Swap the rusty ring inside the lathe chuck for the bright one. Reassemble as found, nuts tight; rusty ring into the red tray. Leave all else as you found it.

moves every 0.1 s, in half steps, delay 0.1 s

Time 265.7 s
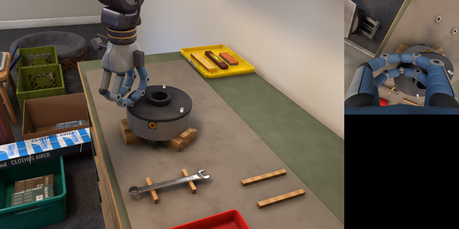C534 R474589401501600500559500581000t519492630i518506630m482512631r482488631e420478341

R498500492500458502500t500493501i500509501m500503500r500497500
R495500487502412500500i500508501m500504500r500496500
R494500485502392500500
R498500484500390500500m500501500
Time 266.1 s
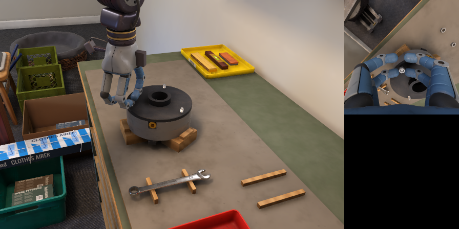C534 R473589400500600500522500598012t519485631i518514630m482515631r482485631e420478340

R502500483500390500500i500501500
R506500484500390500500
R509500486500388500500
R511500487500388500500t500502500i500498500m500498500r500502500
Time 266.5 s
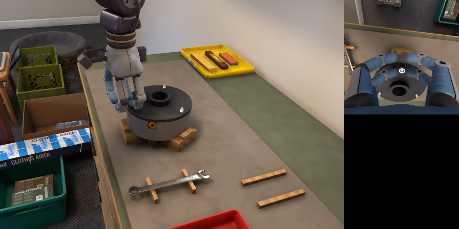C534 R474589396500600500443500582014t519485631i518515630m482515631r482484631e419477338

R514500490502390500500t500505500i500495500m500495500r500505500
R515500494502398500500
R510500498500436498500t500504500i500495500m500495500r500505500
R504500499500476498500t500504500i500495500m500500499r500505500
